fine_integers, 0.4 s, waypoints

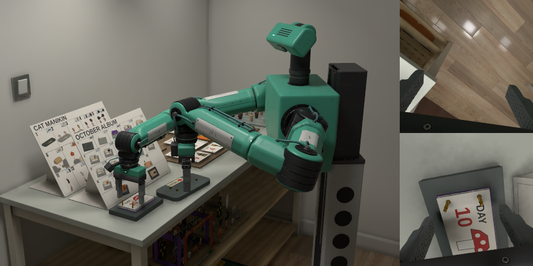R 659 126 61, 1 0 -100, 86 -52 0, 85. L 458 407 251, 0 0 -100, 0 100 0, 110. Base. Camera 453 1839 876, -2 -95 -32, -100 2 0
65948,12589,6087,27365,15422,105,8523,45750,40702,25143,2,-31394,32,11000,0,0,0

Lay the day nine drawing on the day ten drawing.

62291,6115,8236,27371,15422,80,8521,45729,40693,25154,2,-31402,14,11000,6,0,-1
